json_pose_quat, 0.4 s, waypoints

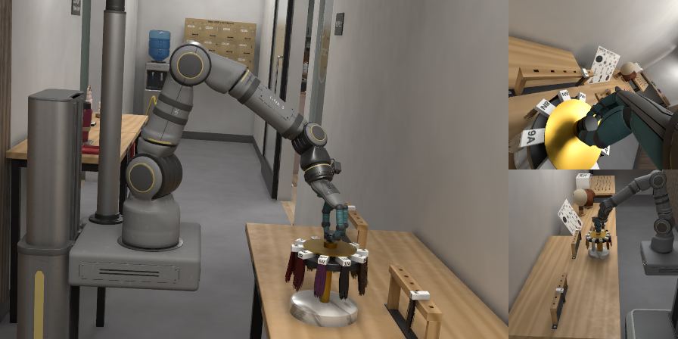R 456 -103 185, 0 1 -100, 40 -92 -1, 24, tips 12 21 104, 18 57 105, 3 58 105. Base. Camera 146 -1509 594, 9 98 -19, 99 -8 8
{"arm": {"position": [0.456, -0.103, 0.185], "rotation": [0.005, -0.979, -0.205, -0.001], "gripper": 0.024, "thumb": [0.012, 0.021, 0.104], "index": [0.018, 0.057, 0.105], "middle": [0.003, 0.058, 0.105]}, "base": [0.000, 0.000, 0.000]}

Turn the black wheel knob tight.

{"arm": {"position": [0.455, -0.105, 0.184], "rotation": [-0.002, -0.956, 0.294, -0.001], "gripper": 0.009, "thumb": [0.015, 0.038, 0.100], "index": [0.017, 0.048, 0.103], "middle": [0.003, 0.054, 0.104]}}
